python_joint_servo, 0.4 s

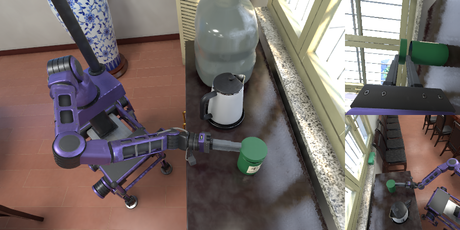R joints 31 92 64 101 143 44 37, 675 271 137, 82 57 0, 1 0 -100, 19. Torso joints 78. Camera 828 -73 835, -50 33 -80, 68 72 -13
arm.servo_j([0.540, 1.613, 1.121, 1.759, 2.498, 0.766, 0.646])
arm.gripper.move(0.019)
torso.move(0.078)

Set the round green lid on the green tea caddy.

arm.servo_j([0.540, 1.621, 1.113, 1.753, 2.482, 0.768, 0.647])
arm.gripper.move(0.000)
